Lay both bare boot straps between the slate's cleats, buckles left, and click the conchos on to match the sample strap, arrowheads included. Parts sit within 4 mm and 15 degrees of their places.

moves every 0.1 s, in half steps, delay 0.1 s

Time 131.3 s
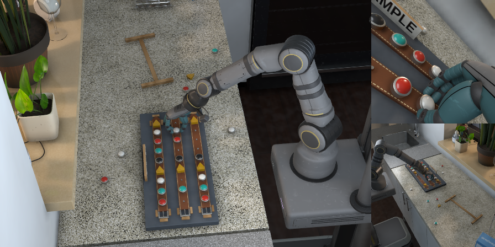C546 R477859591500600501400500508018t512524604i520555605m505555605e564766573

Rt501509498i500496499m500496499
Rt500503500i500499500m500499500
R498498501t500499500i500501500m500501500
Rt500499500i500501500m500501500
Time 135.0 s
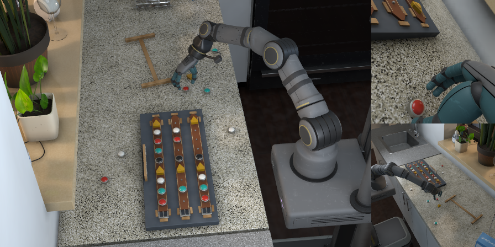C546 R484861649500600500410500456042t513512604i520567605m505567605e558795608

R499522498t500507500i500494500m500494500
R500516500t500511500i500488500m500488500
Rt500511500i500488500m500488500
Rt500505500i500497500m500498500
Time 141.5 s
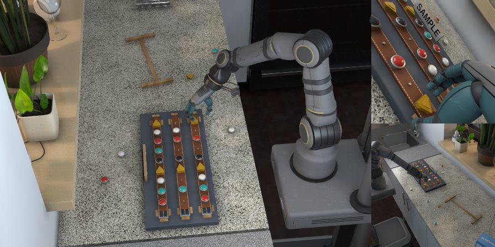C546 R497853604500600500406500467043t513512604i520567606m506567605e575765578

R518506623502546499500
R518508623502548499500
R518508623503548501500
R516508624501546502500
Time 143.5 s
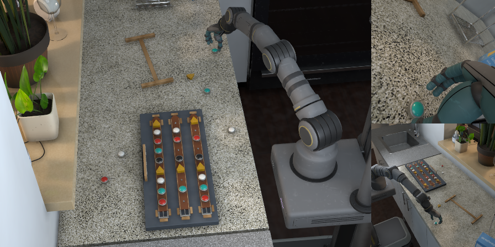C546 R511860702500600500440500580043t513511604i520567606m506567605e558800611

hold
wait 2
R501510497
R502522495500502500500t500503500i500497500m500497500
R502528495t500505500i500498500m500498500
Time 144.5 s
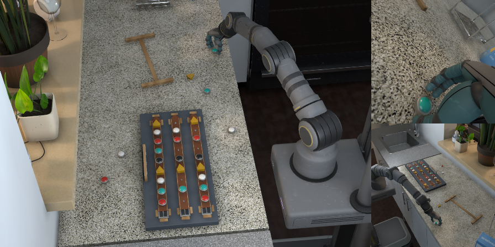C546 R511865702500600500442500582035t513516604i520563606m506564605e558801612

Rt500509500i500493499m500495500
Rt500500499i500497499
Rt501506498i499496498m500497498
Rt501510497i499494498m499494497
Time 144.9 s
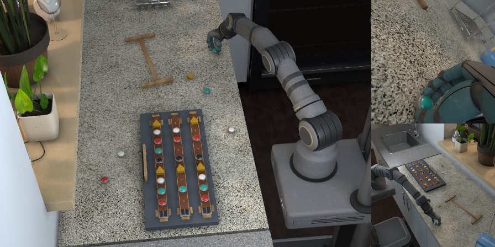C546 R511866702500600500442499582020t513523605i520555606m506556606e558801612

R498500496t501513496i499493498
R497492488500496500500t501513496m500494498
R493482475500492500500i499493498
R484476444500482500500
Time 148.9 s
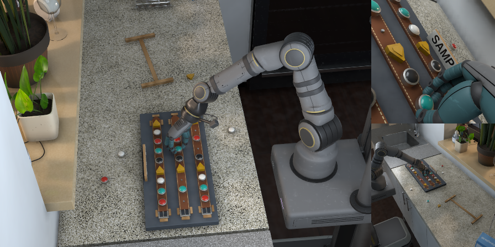C546 R478859571500600500410500456019t513523604i520554605m506554605e564768578

Rt500506498i499496499m500498499
R498498501t500499500i500499500m500499500
Ri500501500m500501500
Rt500499500i500502500m500502500
R500500500t500499500i500503500m500503500
Rt500498500i500503500m500503500
Rt500495500i500506500m500506500
Rt500496500
hold
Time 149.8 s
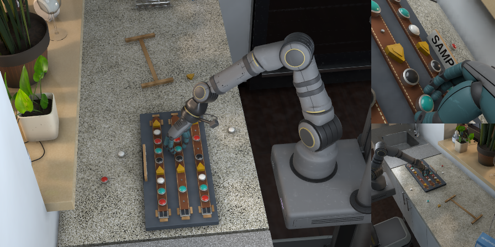C546 R478859571500600500410500456027t513519604i520559605m506559605e564768578

R500492504t500497500i500503500m500503500
R501478508
R507466525500502500500t500497500i500503500m500503500
R517464552500504500500
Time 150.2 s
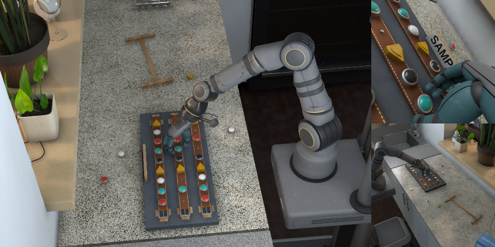C546 R479858571500600500410500456036t513515604i520564605m506564605e565767578

R526472583500506500500t500497500i500503500m500503500
R533486608500508500500
R538496619500508500500
R540502624500508500500
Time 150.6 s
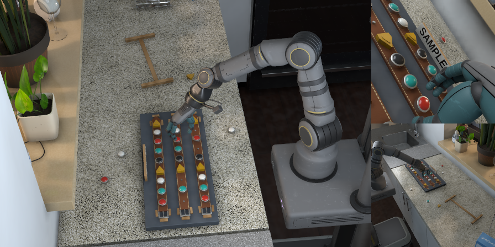C546 R482853583500600500409500459041t513513604i520567605m506567605e569766578

R540502624500508500500
R539502625500508500500
R539504625500508500500
R539512625502508499500
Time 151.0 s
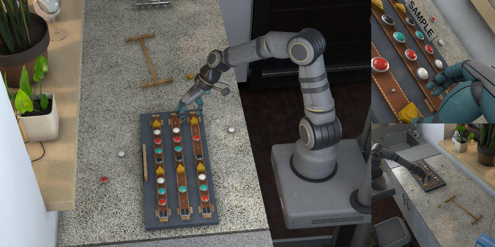C546 R489853605499600499407499464042t513512604i520567605m506567605e572768584

R540518623501508497500
R539524621499508498500
R537524617500508500500
R537524611500508500500
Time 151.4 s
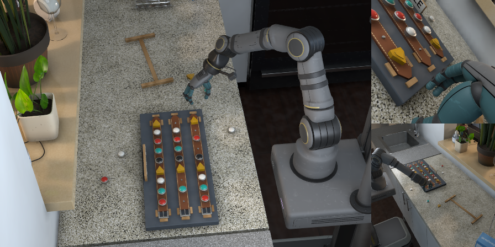C546 R496856626500600499405500468042t513512604i520567605m506567605e572772593

R532520595502508499500
R524518573502506499500
R513512544
R505508522
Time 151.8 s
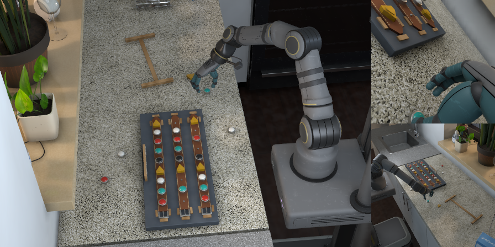C546 R502860644500600499404500472042t513512604i520567605m506567605e573779601

hold
hold
hold
hold
hold
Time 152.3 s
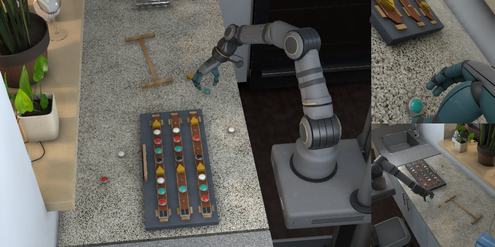C546 R503861647500600500404500473042t513512604i520567605m506567605e572780603

R498498496
hold
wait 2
R499510498
R501518497500502500500t500502500i500498500m500498500
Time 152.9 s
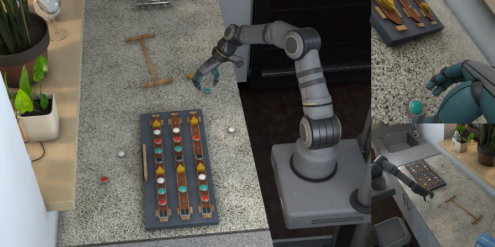C546 R503860646500600500404500473042t513512604i520567605m506567605e573780602

R501526497t500505500i499498500
R499526498t500503500
R499522498t500507500i500493500m500494500
R499514498t500511500i500488500m500488500
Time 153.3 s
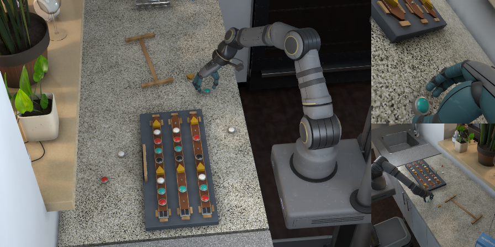C546 R503864646500600500404500473038t513515604i520565605m506565605e572781603

R500508500i500487500m500488500
Rt500508500i500494500m500495500
Rt500499500i500498499
R500504500t500504499i499496499m499498499
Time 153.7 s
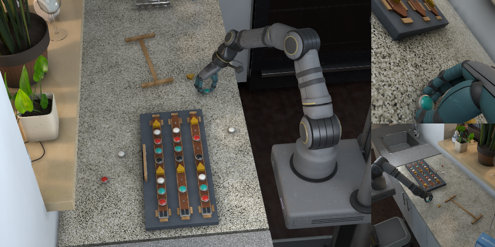C546 R503866646500600500404499473020t513523605i520556606m506556606e572782604

Rt501509497i499494498m499495498
R499502498t501512496i499493498m499493497
R498492490500498500500
R497480475500496500500t501512497i499492498m500493498
R494468443500492500500
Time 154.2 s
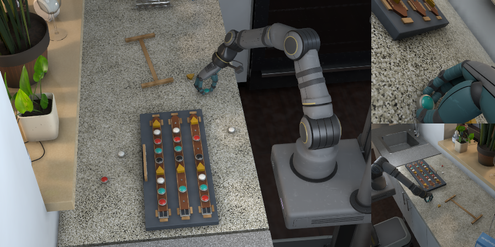C546 R503866645500600500404500473018t513524604i520555605m505555605e572781604

R489460413502488499500
R486458386502484499500
R484456371500482500500
R484458367500482500500
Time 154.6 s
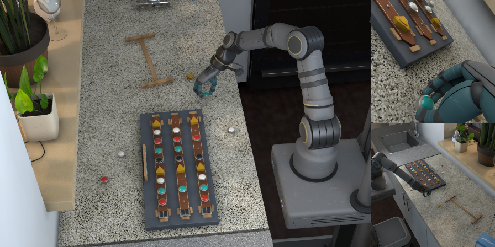C546 R501860633500600500406500467018t513524604i520554605m505554605e574774596

R483464365497482499500
R482476363499482498500
R482488361497480499500
R483498361500480500500
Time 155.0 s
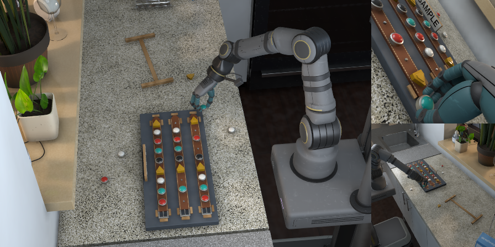C546 R499853609500600500410500457018t513524604i520554605m505554605e575766583

R483500361498480501500
R484506367500482500500
R485510379497484499500
R488518409499488498500
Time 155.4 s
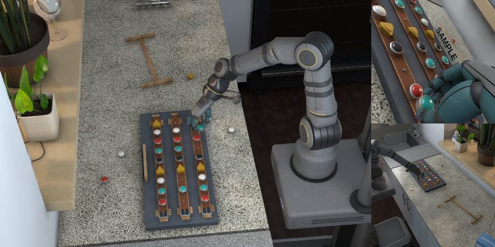C546 R496853585500600501415500447018t513524604i520554605m505554605e575763572

R493522440498490501500e495502509
R495518469
R498510490
R497502499500500500500
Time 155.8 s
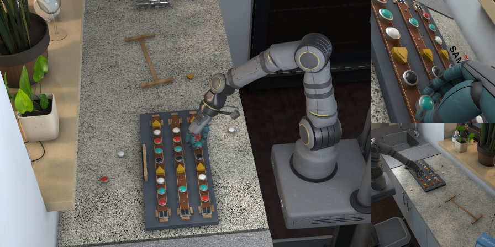C546 R495856572500600500419500442018t513524604i520554605m505554605e574763572

R498500501
hold
Rt500513496
R498504501499500498500
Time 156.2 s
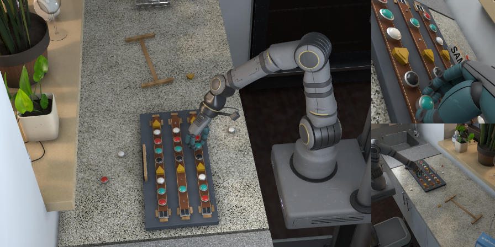C546 R494857572500600500419500442018t513524604i520554605m505554605e574763572

R498508501
R498510501
R498510501
R500510500
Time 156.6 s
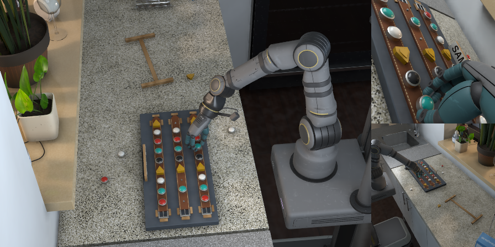C546 R494858572500600500419500442018t512524604i520554605m505555605e573763573

R498508501
hold
R498502501
hold
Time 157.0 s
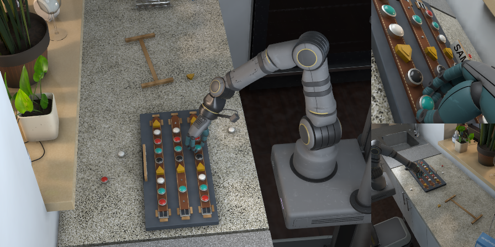C546 R494859572500600500419500442018t512524604i520554605m505555605e573764574

hold
R500500500t501507498i499497499m500497499
Rt500499500i500500501m500499500
Ri500501500m500501500
Rt500499500i500502500m500502500
Rt500499500i500502499m500503500
Rt500498500i500503500m500503500
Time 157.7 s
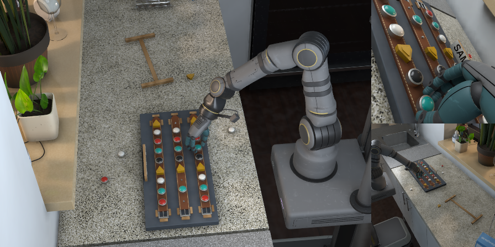C546 R494859572500600500419500442022t512522604i520556606m505557605e573764574

R498498501t500494500i500506500m500506500
Rt501495500i500506500
R499496503t501498500i500502500m500501500
R504482505t501497500i500503500m500502500
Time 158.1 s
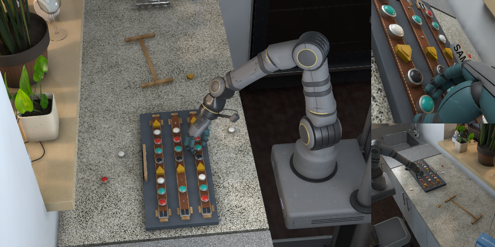C546 R494859572500600500419500442032t512517604i520562605m505562605e573764574

R513466514500498500500m500502500
R538462536500492500500t500496500i500504500m500504500
R564474559500488500500t500498500i500502500m500502500
R585494578500484500500t500497500i500503500m500503500
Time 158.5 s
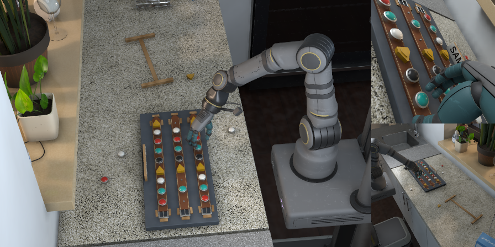C546 R498854576500600500420500440038t513514604i520565605m505565605e575762570

R596512586500482500500
R598526587499482498500
R591532582499484498500
R573530564499488498500
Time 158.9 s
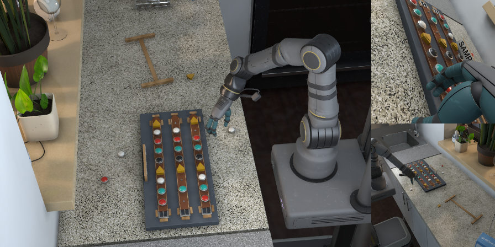C546 R514856590500600500426500432042t513512604i520567605m505567606e578762569

R551526545501490497500
R527516525
hold
hold
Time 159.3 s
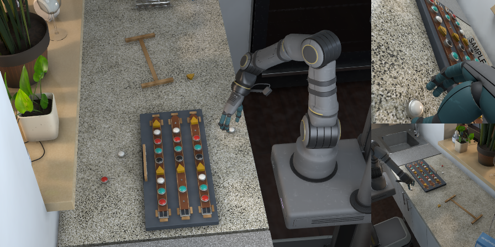C546 R523860598500600500430500428042t513512604i520567605m505567606e580763575

R499500498500500500500
hold
hold
R497510499
R497520499t500502500i500498500m500498500
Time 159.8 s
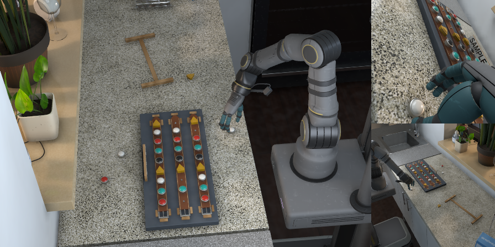C546 R523860598500600500430500428042t513512604i520567605m505567606e580763575

R499528498t500505500m500498499
R500528500t500503500i500498500m500498500
R500522500t500507500i500493500m500493500
R498516501t500511500i500488500m500488500
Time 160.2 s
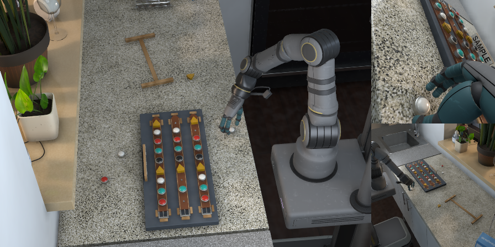C546 R523864597500600500430500428037t513515604i520565605m505565605e579764578

Rt500511500i500488500m500488500
Rt500501500i500499500m500499500
R500504500500500500500t500503499i499496499m500499499
Rt501509497i499495498m500496498
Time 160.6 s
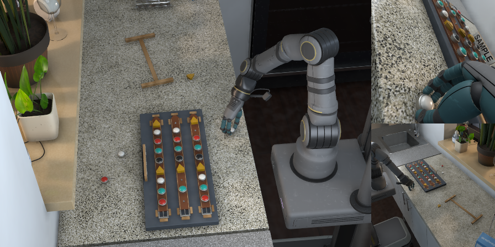C546 R523866597500600500430500428021t513523605i521556606m505556606e579764580

Rt501512497i499493498m500494498
R498500501
R492490501500502500500t500511497i499493498m500493497
R479480498500504500500
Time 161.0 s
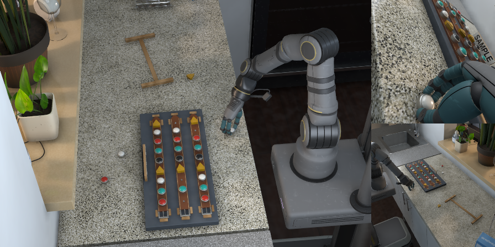C546 R523866597500600500430500428019t513525604i520556605m505556605e579765580

R454466494500508500500m500493498
R429460488500512500500t501511497
R406450485500516500500
R392448485500516500500
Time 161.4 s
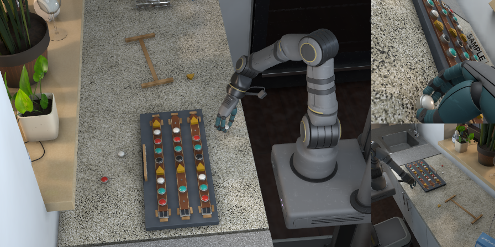C546 R517861596500600500427500431018t513524604i520555605m505555605e578764578

R391460483500516500500
R401480485500516500500
R424504488501514502500
R451520493e482516532
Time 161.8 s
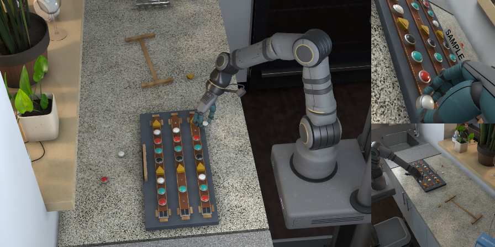C546 R501854594501600500422500438018t513524604i520555605m505555605e574765579

R476520495501504502500
R489512500
hold
hold
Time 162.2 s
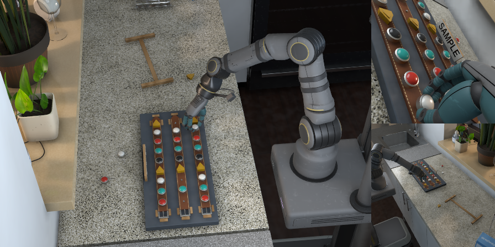C546 R492857593500600500419500442018t513524604i520555605m505555605e571767583

hold
hold
hold
R501500502
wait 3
R500502500
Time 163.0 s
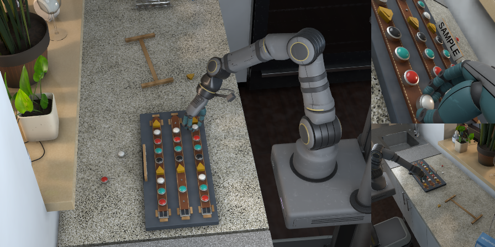C546 R492857593500600500419500442018t513524604i520555605m505555605e571767584

R502506499
R502510499
R501510497
R499510498
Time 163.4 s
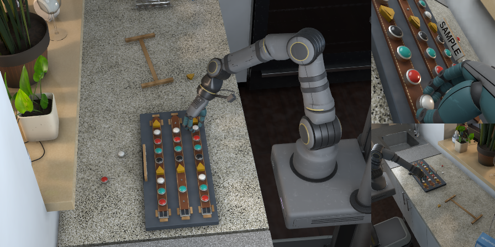C546 R493858593500600500419500442018t513524604i520555605m505555605e571768584

hold
R498504501
hold
hold
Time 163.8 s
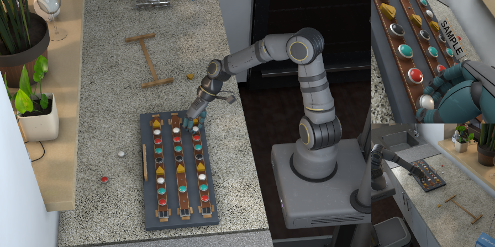C546 R493859593500600500419500442018t513524604i520555605m505555605e571768585

Rt500509498i499496499m500495498
Rt500503500i500499500m500498500
Rt500499500i500501500m500501500
Rt500499500i500501500
R500500500t500499500i500502500m500502500
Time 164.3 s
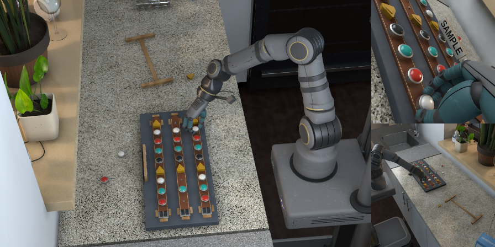C546 R493859593500600500419500442020t513523604i520556605m505556605e571768585

Rt500498500i500503500m500503500
Rt500495500i500505500m500506500
Rt500495500
R499496503t500497500i500502500m500502500
